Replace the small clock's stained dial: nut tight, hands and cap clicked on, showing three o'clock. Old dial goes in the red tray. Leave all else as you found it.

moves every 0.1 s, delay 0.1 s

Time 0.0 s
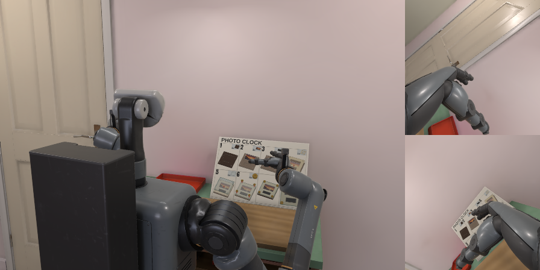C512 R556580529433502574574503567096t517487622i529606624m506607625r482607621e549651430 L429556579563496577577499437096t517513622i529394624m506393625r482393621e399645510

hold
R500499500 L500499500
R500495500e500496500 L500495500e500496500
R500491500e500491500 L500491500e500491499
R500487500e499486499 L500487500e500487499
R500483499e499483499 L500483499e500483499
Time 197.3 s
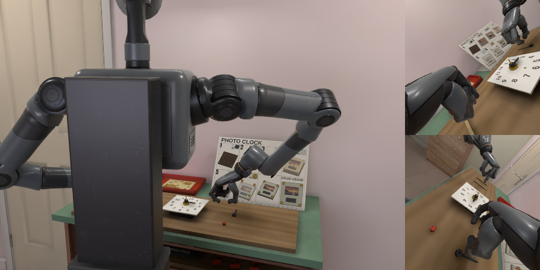C512 R527629546500600499413500549014t517525607i526568609m506544574r487540567e587526480 L450623565530591529436541435000t523456581i524452624m506456575r487460566e355575477

R515504498501520499500
R509503499501512499500
R504502499500506499500
hold
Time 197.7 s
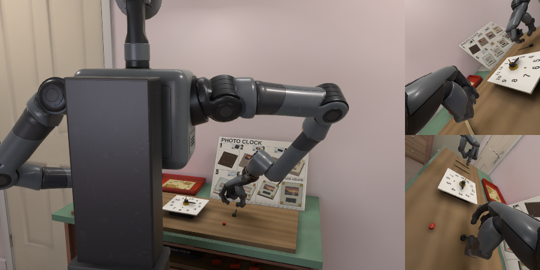C512 R533631545501600500429501571014t517525608i526568609m506544574r487540567e587523477 L450623565530591529436541435000t523456581i524452624m506456575r487460566e355575477

hold
R500499500
hold
hold
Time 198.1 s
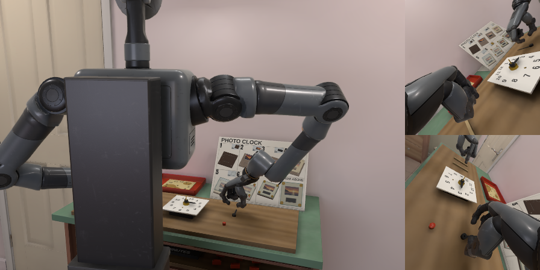C512 R533630545501600500429501571014t517525607i526568609m506544574r487540567e587523477 L450623565530591529436541435000t523456581i524452624m506456575r487460566e355575477

R500502500
R501509501
R501517502
R501519501
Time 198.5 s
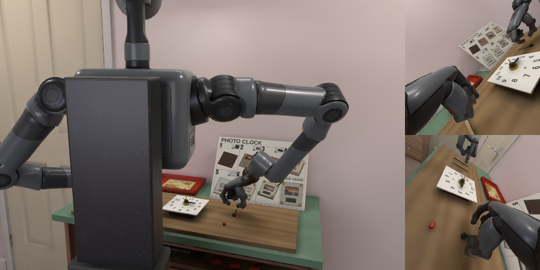C512 R533633545501600499429501571014t517525607i526568609m506544574r487540567e587527477 L450623565530591529436541435000t523456581i524452624m506456575r487460566e355575477

R501517501
R501514500
R500511500
R500507499
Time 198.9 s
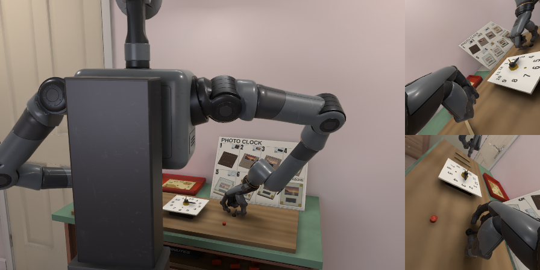C512 R534640546501600499429501571014t517525607i526568609m506544574r487540567e586532477 L450623565530591529436541435000t523456581i524452624m506456575r487460566e355575477

hold
R500500500
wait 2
Rt500505500i500495500
hold
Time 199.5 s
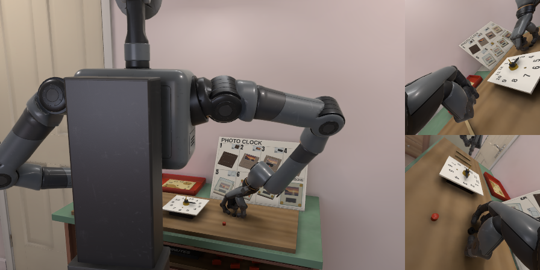C512 R534641545501600500429501571014t517525607i526567609m506544574r487540567e586533477 L450623565530591529436541435000t523456581i524452624m506456575r487460566e355575477

hold
Ri499495500
Rt500501500
Rt500502500i500495500
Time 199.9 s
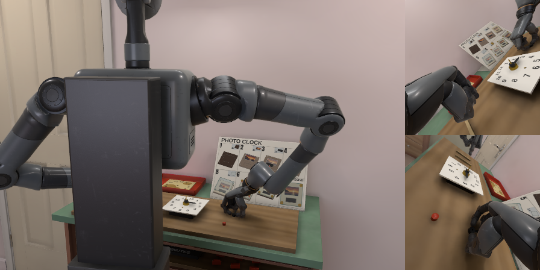C512 R534641545501600500429501571006t517530608i525561609m506544574r487540567e586533477 L450623565530591529436541435000t523456581i524452624m506456575r487460566e355575477

Rt500503500i500495500
Rt500501500i500500501
Rt501502499i500498499r500500499
Rt501505497i500495496m500500497r500500497
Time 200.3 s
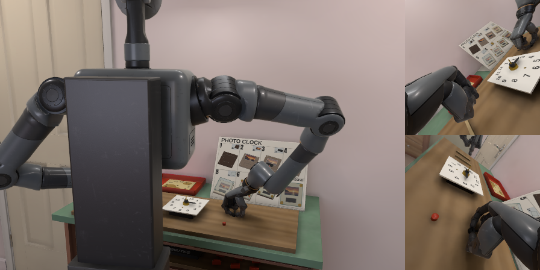C512 R534641545501600500429501571004t517531608i525558609m506544574r487540567e586533477 L450623565530591529436541435000t523456581i524452624m506456575r487460566e355575477

Rt501508496i499492495
Rm500500497r500500497
R499496500t501508497i499491496m500500497r500500497
R499489500m500500497r500500497
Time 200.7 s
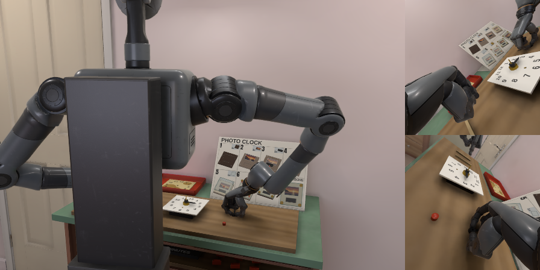C512 R534641545501600499429501571002t517532607i525557608m506544571r487540563e586532477 L450623565530591529436541435000t523456581i524452624m506456575r487460566e355575477

R496482501m500500497r500500497
R490478501500501500500m500500497r500500497
R485476503500502501500
R481477504500502501500m500500497r500501498
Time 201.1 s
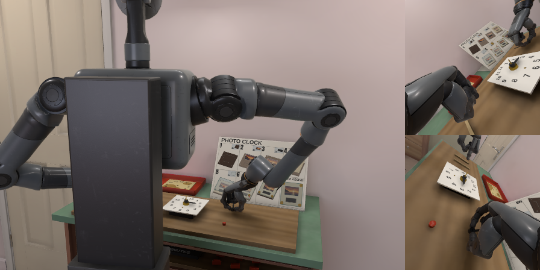C512 R531633546501600500430501572002t516532607i525557609m506544567r487540559e587524480 L450623565530591529436541435000t523456581i524452624m506456575r487460566e355575477

R478479504500502500500
R478479504500502500500
R473482505500503500500m500501498r500501499
R466488506500505500500
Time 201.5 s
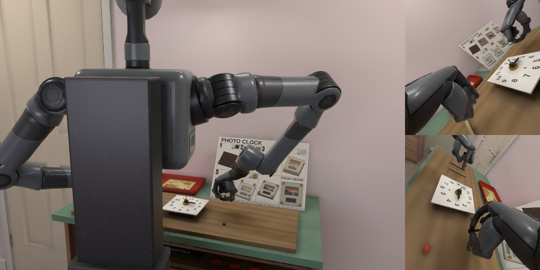C512 R521624548500600500433499574002t516532607i525557609m506544565r487541558e583511494 L450623565530591529436541435000t523456581i524452624m506456575r487460566e355575477

R464492508500505500500e477480547
R461494508500505499500e478492539
R455496508500506499500e478504536 L500500500
R455498506500506500500e479510532
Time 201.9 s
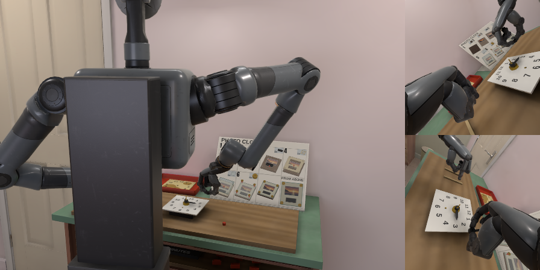C512 R503620551500600501439499579002t516532607i525557609m506545563r487542557e572507512 L450623565530591529436541435000t523456581i524452624m506456575r487460566e355575477

R462499505500505500500e483513524
R472500504500504500500e487514516
R481501503e492511510
R488503502e496512505
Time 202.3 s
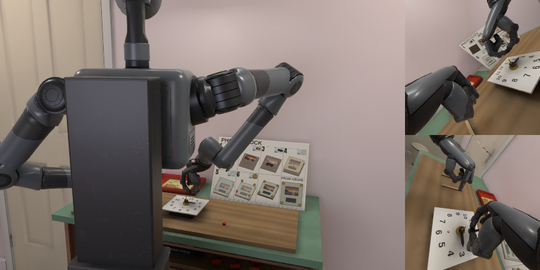C512 R488620553500600500445500584002t516532607i525557609m506545563r487542557e566511520 L449623565530591529436541435000t523456581i524452624m506456575r487460566e355575477

R495507501e501512501
R498508501e501511500
hold
R500500500500501500500
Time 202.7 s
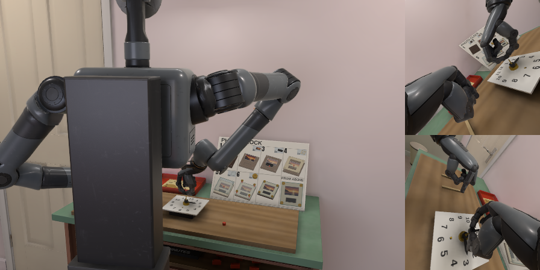C512 R486623553500600500445500583002t516532607i525557609m506545563r487542557e566516521 L450623565530591529436541435000t523456581i524452624m506456575r487460566e355574477

R500499500
hold
hold
hold
hold
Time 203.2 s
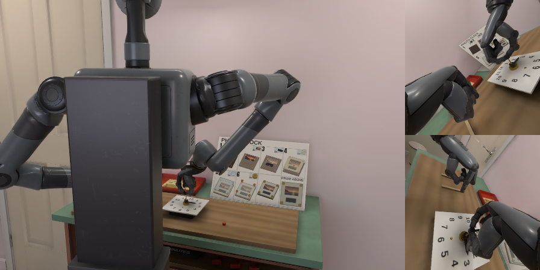C512 R486623553500600500446500584002t516532607i525557609m506545563r487542557e566516521 L450623565530591529436541435000t523456581i524452624m506456575r487460566e355574477

R501502500500502500500
R502504500501504500500e504510496
R502505500e506513493
R501505499t503508497i499491494r500501499e504511495
hold
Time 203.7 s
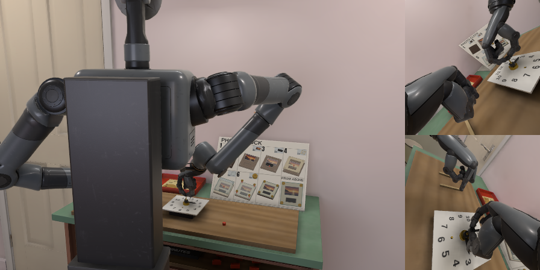C512 R487624554500600501449499586002t516532607i525557609m506545563r487542557e568520519 L450623565530591529436541435000t523456581i524452624m506456575r487460566e355574477

hold
R500500500
hold
hold
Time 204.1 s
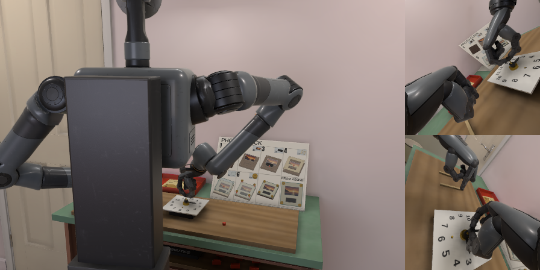C512 R487625553500600501449499586002t517532607i525556609m506545563r486543556e568520519 L450623565530591529436541435000t523456581i524452624m506456575r487460566e356574477

R500504500
R500508500
R500510500
R500509500
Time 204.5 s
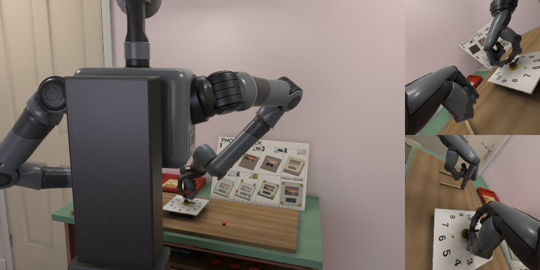C512 R487627553500600501449499586002t517532607i525556608m506545563r486543556e567523519 L450623565530591529436541435000t523456581i524452624m506456575r487460566e356574477

hold
R500503499
hold
hold
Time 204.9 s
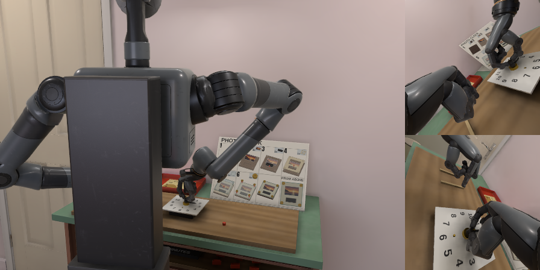C512 R487629554500600501449499586003t517531607i525556608m506545563r486543556e567523519 L450623565530591529436541435000t523456581i524452624m506456575r487460566e356574477

R500502499t501504499i499496498
R500501499t500500501i500499500
Rt500499500i500501500
R500499499t500498500i500502500
R500493499t500498500i500503500
R502487499t500497500i500503500
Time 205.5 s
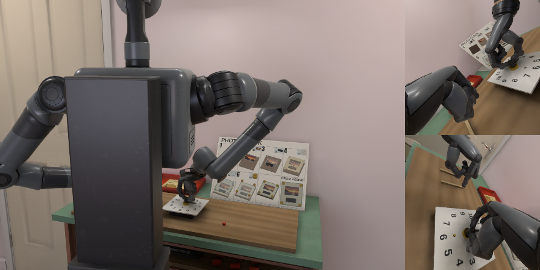C512 R487628553500600501449499586006t517529607i525558608m506545563r486543556e568522519 L450623565530591529436541435000t523456581i524452624m506456575r487460566e356574477

R511486493t501496500i501507500m500499504r500498504
R521490483499499500500t501498500m500498507r500497506
R535499473i500504501m500498507r500498507e528497460
R545509465500498500500i500502501m500500506r500499506e531502447
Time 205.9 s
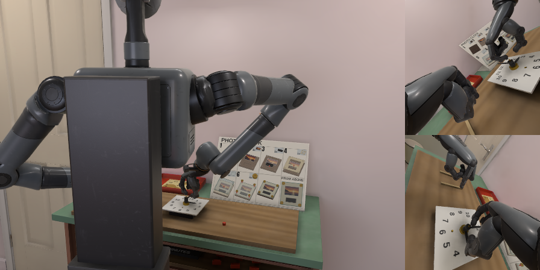C512 R493623549500600500448500585012t517526607i526565608m506544568r487541561e576519508 L449623565530591529436541435000t523456581i524452624m506456575r487460566e355574477

R548513462500497500500m500501505r500500504e527500444
R546513464e520496448
R539512470500498500500m500500502r500500501e514495455
R530510477r500500501e508496466
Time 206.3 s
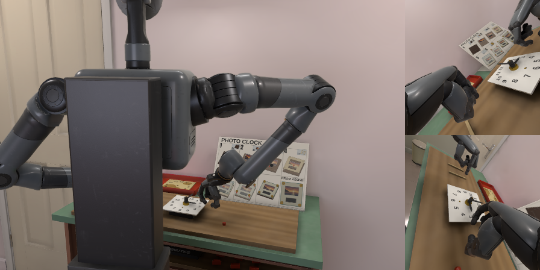C512 R514628533500600501446500584012t517526607i526566609m506544574r487540566e586518486 L450622565530591529436541435000t523456581i524452624m506456575r487460566e355574477

R522507484499499500500
R514504490
R507502495
hold
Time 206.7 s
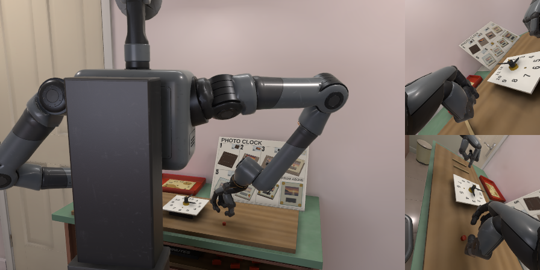C512 R523631527500600500444500583012t517526607i526566609m506544575r487540567e587517478 L450623565530591529436541435000t523456581i524452624m506456575r487460566e355575477

R500500500
hold
hold
R500509501
R500517502
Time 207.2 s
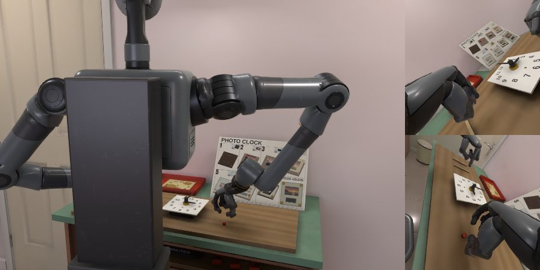C512 R523632527500600500444500583012t517526607i526566609m506544575r487540567e587518479 L450623565530591529436541435000t523456581i524452624m506456575r487460566e355575477

R501519502
R501517502
R500514500
R500511500
